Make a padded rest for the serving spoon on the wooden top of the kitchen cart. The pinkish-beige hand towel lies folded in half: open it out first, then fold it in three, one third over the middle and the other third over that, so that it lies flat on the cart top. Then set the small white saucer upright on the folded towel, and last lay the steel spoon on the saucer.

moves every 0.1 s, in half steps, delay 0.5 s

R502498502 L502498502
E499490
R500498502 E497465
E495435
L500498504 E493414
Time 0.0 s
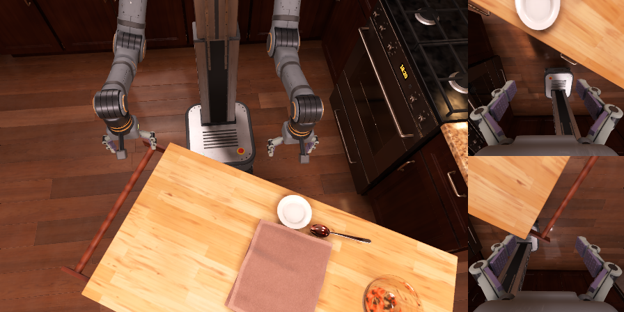C565 R430720359500600500400500491106e424691435 L549720356500600500400500490106e545685434

E493415
E495438
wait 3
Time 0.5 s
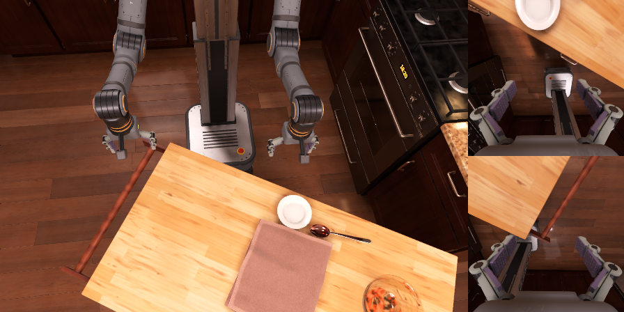C565 R430720359500600500400500491106e424691435 L549720356500600500400500490106e545685434

hold
hold
hold
R520488490492496500500 L512486498492504500500
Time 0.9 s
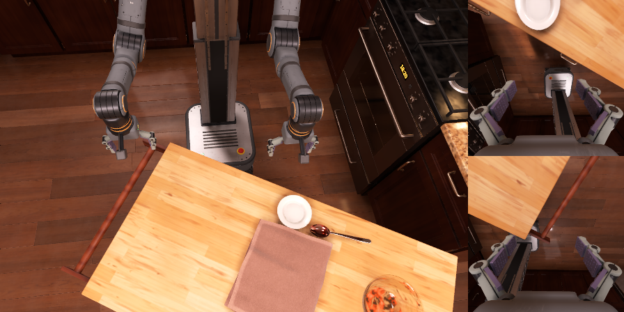C565 R430720359500600500400500491106e424691435 L549720356500600500400500490106e544685434

R540480474484490498500 L524472492484510500500
R568466457476484498500 L540454488476512500500
R590458447470478496500 L554440488470508502496
R606450441468474494500 L564428493466498508500
R612444443470472494489 L570420497464488512483
R616438445472470492500 L570414503464482518500
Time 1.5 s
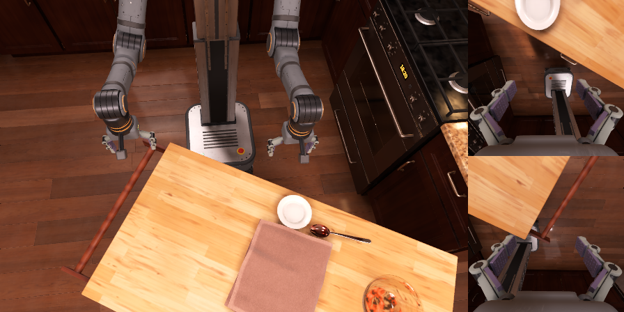C565 R431720358500600498401500490106e426691435 L549719355500600499400500491106e545685435

R614434447474470492471 L570410507466478522467
R614430451474470492500 L572408509470478528500
R612428451476470490470 L572408511474480532460
R612428453478470490500 L572410511476482536460
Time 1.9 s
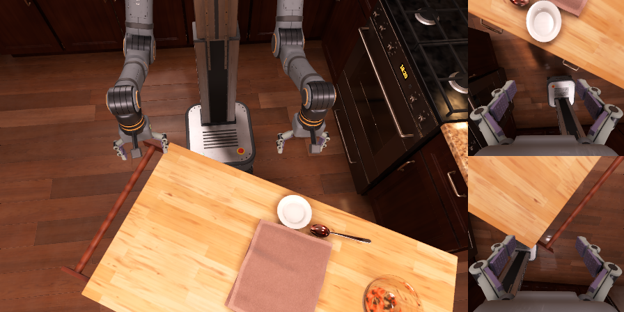C565 R444713349504599484403500478106e437691432 L557710353498598482400497494106e554688438

R614430451480470490466 L572414513480482538460
R614432451480470490500 L570420513482484540464
R614436449482468488471 L568424511486486542468
R614440447482468488500 L566430509490488546500
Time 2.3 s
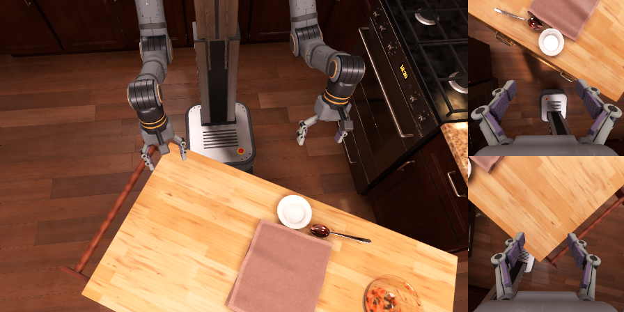C565 R465702339513594470408500460071e450687428 L570694354488592462403481484092e572687444

R612442445484470488475 L564432507492490546496
R612444445484472486500 L566432505494494548500
R612446443484476486492 L566430503492500546500
R614446443484480484500 L566430503490508540500
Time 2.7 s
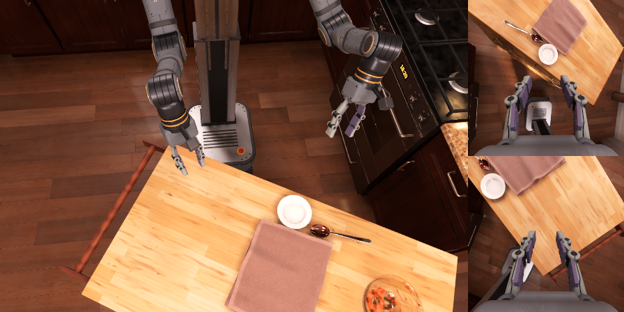C565 R481692332522591464415500447035e460679422 L581683355476584452410462479041e595678452

R614446445482484482500 L560434502486516534500
R612446447480492480500 L550444502486520524500
R606448449480500480500 L536456502486518518500
R588454457482504480500 L518472502490512510500
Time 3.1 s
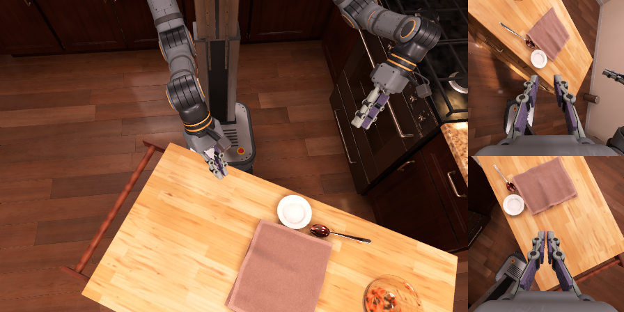C565 R500684322534586461425500433002e466669416 L592672356458574447424440476030e607667458

R568464467484506482500
R538476480488506488500
hold
R502494500
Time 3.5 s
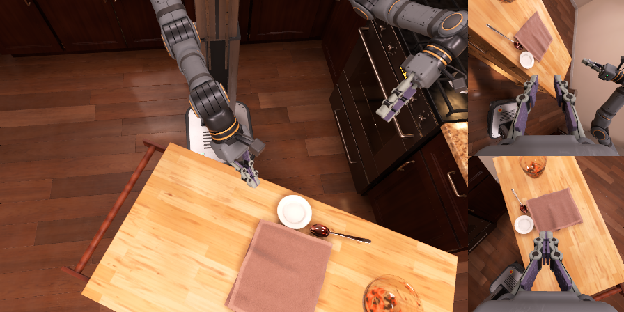C565 R519675313545579457431499427000e470656411 L602663356441561447435425487030e610661456

hold
hold
hold
L498498504
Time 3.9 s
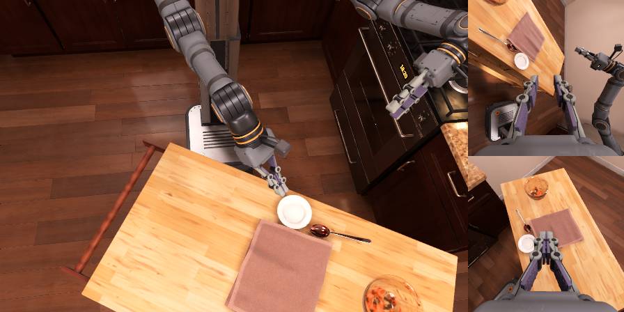C565 R531670307549571450429499429000e473650410 L604660355437557447437423492030e610660455

R494498506
R492496508 L496496508
hold
hold
hold
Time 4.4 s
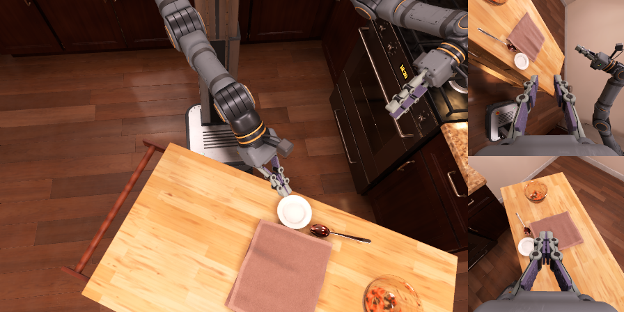C565 R531670307550570449429499430000e473650410 L604660355437557447437423491030e610660455

hold
hold
R496502504 L496502504
R496510504e498506496 L496510504e496514490
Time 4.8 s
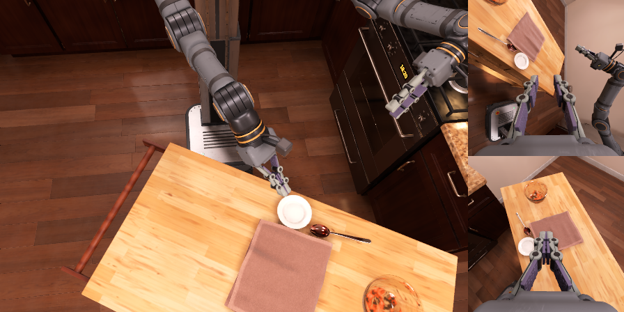C565 R531670307550570449429499430000e473651410 L603660356437557447437423491030e610660456

R496520506e498516496 L496520504e496524490
R496532504e498528496 L498530504e494538490
R496540504e498538496 L498540502e496546490
R496552504e498546496 L498552502e496554492
R496562504e498552498 L496562502e496560494
R496568504e498554498 L496568504e496562496
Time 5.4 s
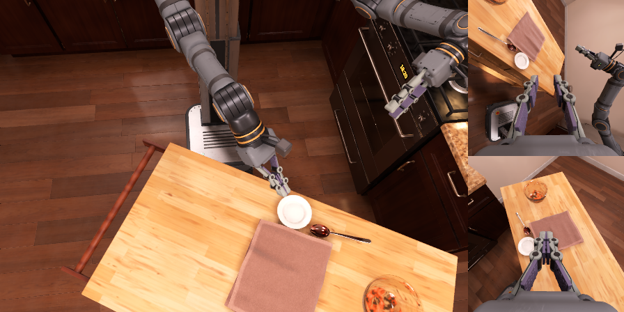C565 R530671308550570449429499430000e473653410 L603662356437557447437423491030e610662456

R498562504e498552498 L496562504e496560496
R498556504e498550498 L498556504e496558494
R498552504e498548496 L498552504e496556492
R496554504e498550496 L498554504e496558492
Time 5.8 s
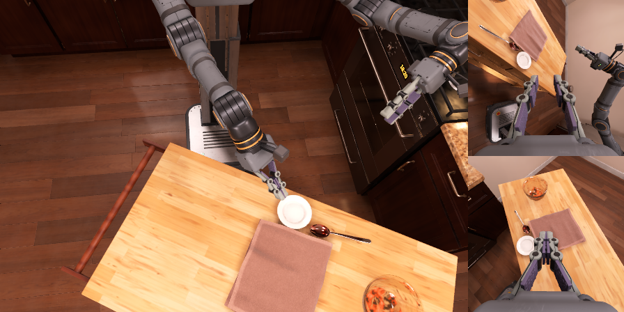C565 R530681307550570449429499430000e473661410 L603671356437557447437423491030e610669456

R496554504e498550496 L496554504e496558492
R496556504e498552496 L496556504e496560492
R496558504e498552498 L496558504e496560492
R496556504e498552496 L498556504e496560492
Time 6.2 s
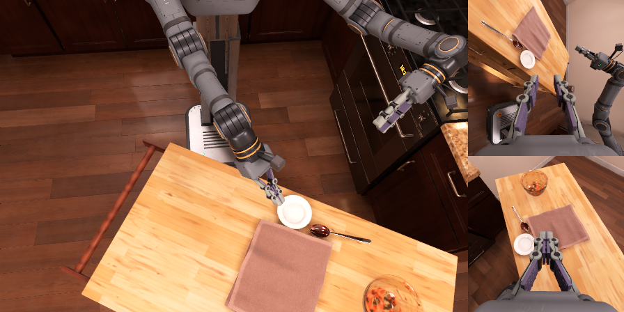C565 R531690307550570449429499430000e473670410 L603680356437557447437423492030e610679456

R498556504e498552496 L498556504e496560492
R498556504e498552496 L498556504e496560492
R498554504e498552496 L496554504e496560492
R496556504e498552498 L496556504e496560492
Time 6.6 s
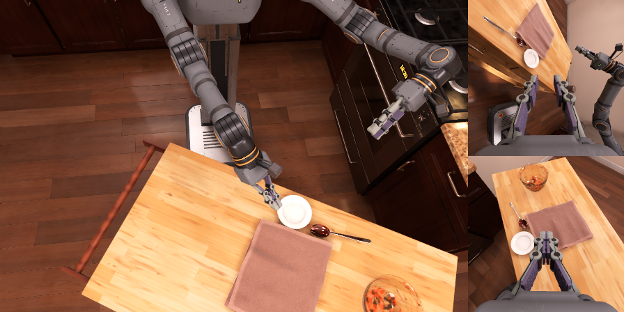C565 R530700307550570449429499430000e473680410 L603691356437557447437423491030e610688456

R496556504e498552498 L496556504e496560492
R496556504e498552498 L498554502e496558492
R498556504e498552498 L498556502e496558492
R498556504e498550498 L498556502e496558492
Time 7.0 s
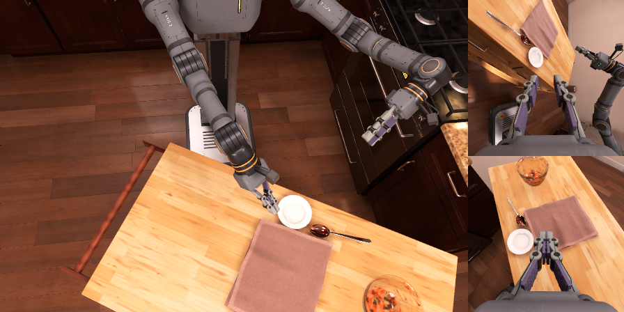C565 R530708307550570449429499430000e473689410 L603699356437557447437423491030e610698456

R498554504e498550498 L496556504e496558494
R496554504e498550498 L496554504e496558492
R496552504e498550496 L496552504e496558492
R496554504e498552498 L498554504e496558492
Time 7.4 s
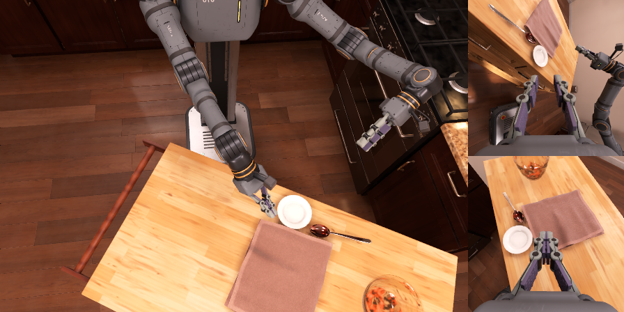C565 R530718307550570449429499430000e473698410 L603708356437557447437423491030e610707456

R498554504e498550496 L498554502e496558492
R498554504e498550498 L498554502e496558492
R498552504e498550496 L498552502e496556492
R498552504e498550496 L498552504e496556492
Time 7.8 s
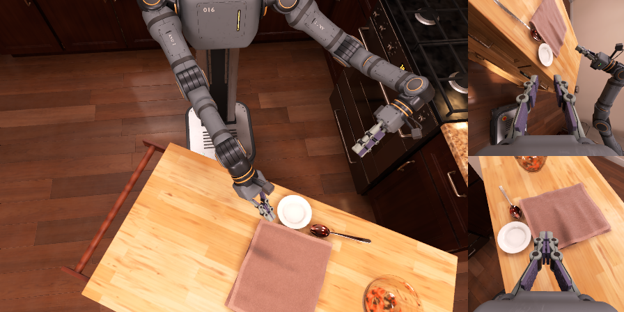C565 R530727307550570449429499430000e473707410 L603717356437557447437423491030e610716456

R496548504e498548496 L498548504e496556492
R496542504e498544496 L498542504e496554490
R496532504e498534496 L498532504e496542490
R498520504e498522496 L496520502e496530490
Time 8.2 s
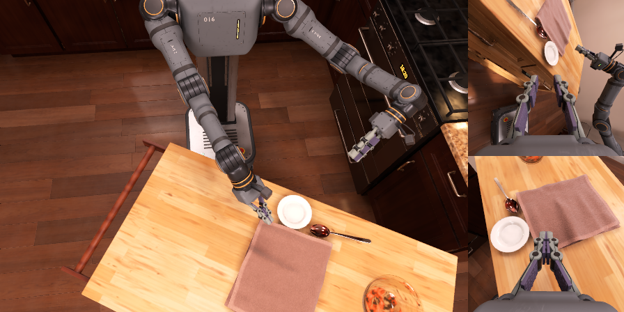C565 R530737308550570449429499430000e473716410 L603727356437557447437423491030e610725456

R498510504
hold
L498500504
hold
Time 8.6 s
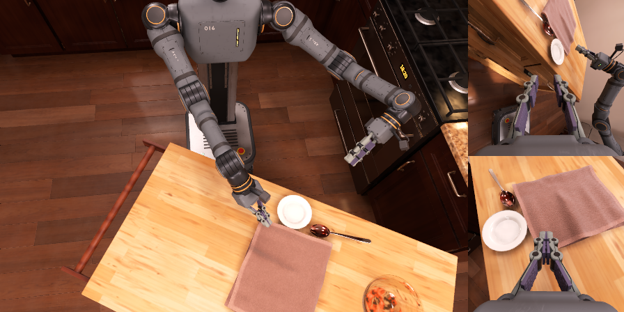C565 R530743308550570449429499430000e473725410 L603734356437557447437423491030e610734455

hold
hold
R498500502
R504510498
R512522496500500498500
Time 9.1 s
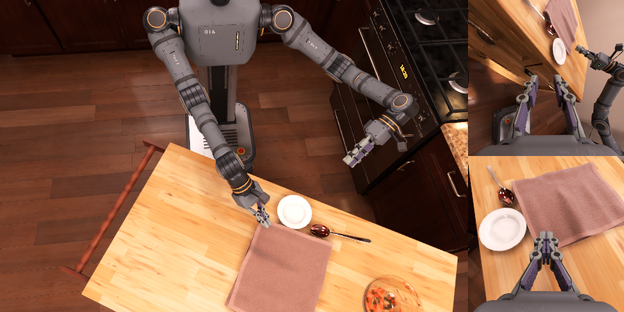C565 R530745308550570449429499430000e473727410 L603735356437557447437423492030e610735455

R516530494
R518530494
hold
R504510500
hold
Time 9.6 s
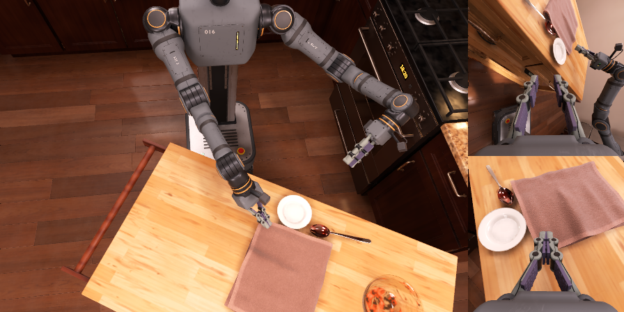C565 R531746307550570449429500430000e473726410 L603735356437557447437423491030e610735455

hold
hold
hold
R498500506
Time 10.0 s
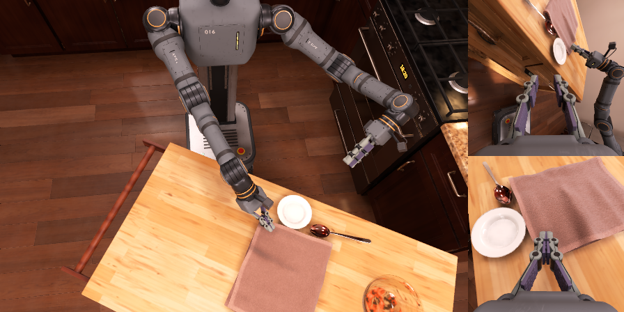C565 R534750306550570449429500430000e473723409 L603735356437557447437423491030e610735455

R498504506
R498510508
R496512506
R496512506
R496512504
R496514504
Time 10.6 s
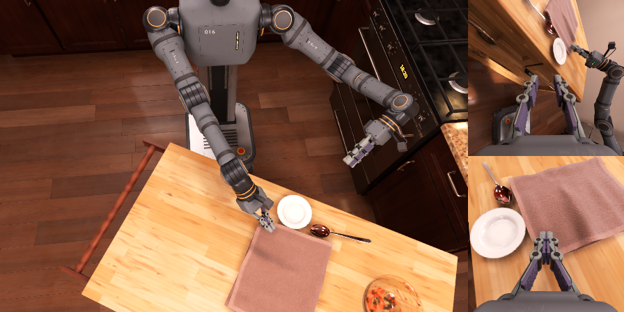C565 R534751306550570449429500430000e473723409 L603735356437557447437423491030e610735455

R498514504
R498514504
R498514504
R496498504
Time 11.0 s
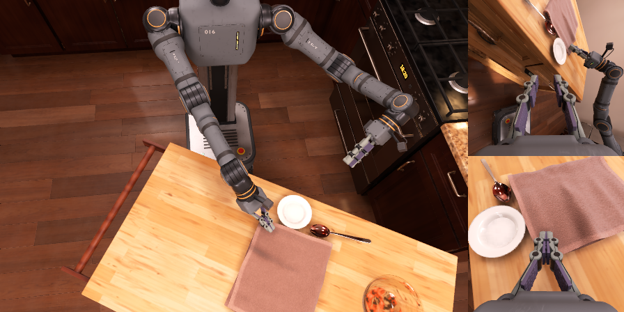C565 R534753306550570449429500430000e473725409 L603735356437557447437423491030e610735455

hold
hold
hold
hold
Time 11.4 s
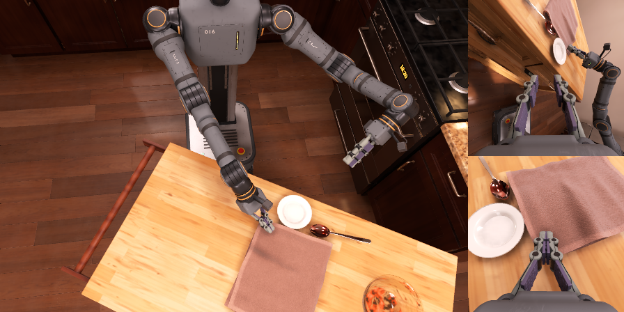C565 R534755306550570449429500430000e473725410 L603735356437557447437423492030e610735455

hold
hold
R478500490498504498500
R454500474496508496500
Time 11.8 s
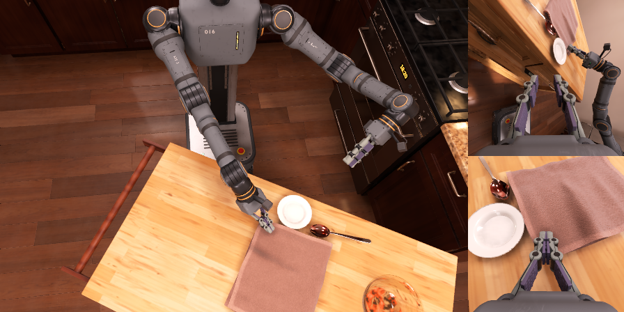C565 R534754306550570449429500430000e473725409 L603735356437557447437423491030e610735455

R426500459496512496500
R406500453496512496500
R390500459500508500500
R382500471
R378500487504502504500
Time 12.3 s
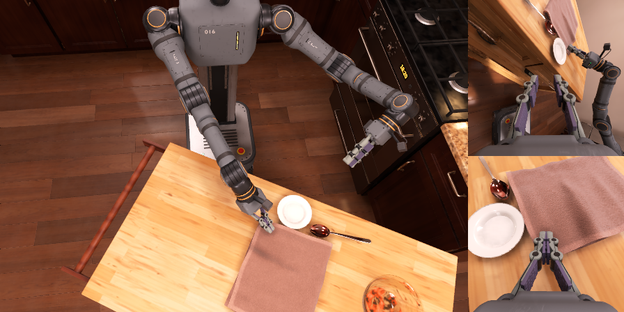C565 R532755304550569448428500431000e472725409 L604735356437557447437423492030e610735455

R378500501506500504500
R378500515506502506500
R378500525506502506500
R380500533506504506500
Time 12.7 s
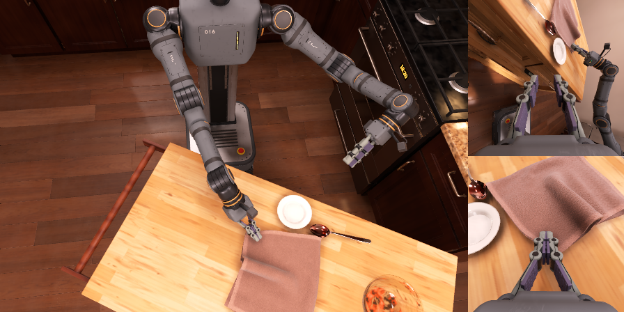C565 R519755298548568445424500434000e465726406 L603735356437557447437423492030e610735455

R382498539506504504500
R384498541506506504500
R384498545
R384498545504506504500
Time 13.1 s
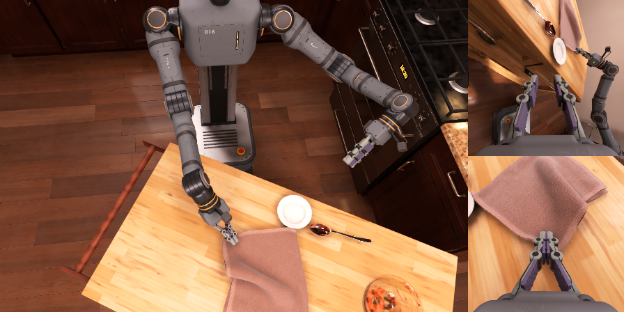C565 R500755298546570446424500435000e456734407 L603735356437557447437423492030e610735455

R384496545502506502500
R384496541502506502500
R382496535502506502500
R382496529
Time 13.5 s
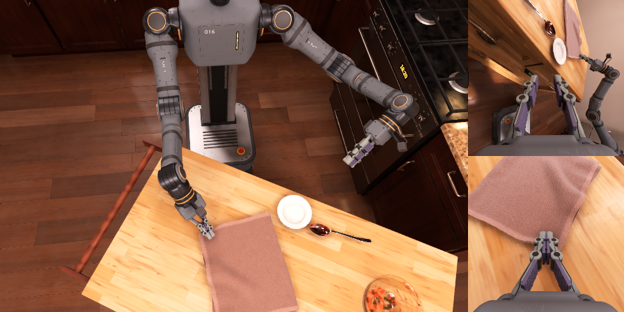C565 R480754304543573447422500437000e447743410 L603735356437557447437423492030e610735455

R380496519502504500500
R380496507
R380498493500504500500
R384498477
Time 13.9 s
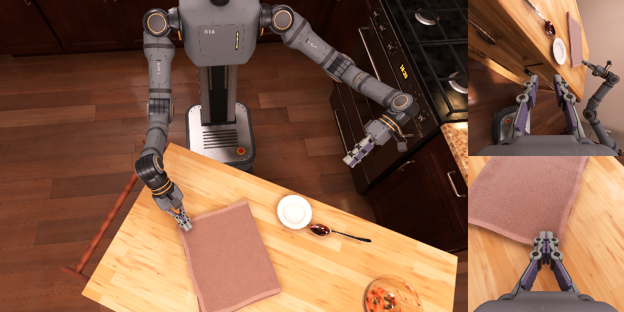C565 R464754310541574446420500440000e435749414 L603735356437557447437423492030e610735455

R388498463498502500500
R394498447498500498500
R405498437
R421498437496500498500
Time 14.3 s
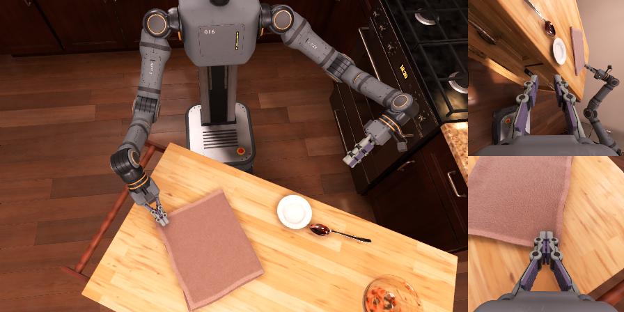C565 R445754312540574446419500441000e422748416 L603735356437557447437423492030e610735455

R438500445
R462498464
R482498482
hold
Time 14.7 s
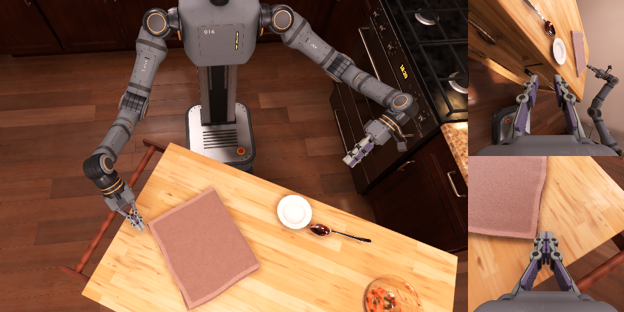C565 R427754306540574446419501442000e415737412 L603735356437557447437423491030e610735455

hold
R500498502
hold
hold
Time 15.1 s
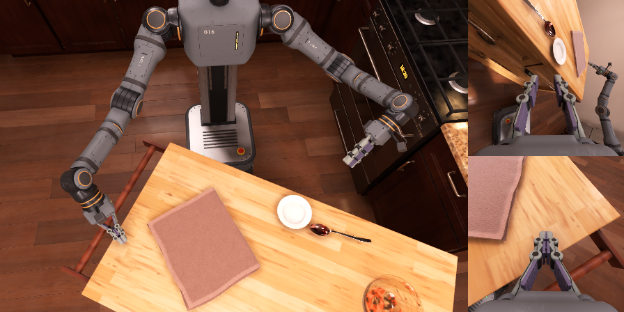C565 R417754297541573445419501441000e416725406 L603735356438557447437423491030e610735455

R508480512502504502500
R522464522504508502500
R546452532506514504500
R570454541508520506500
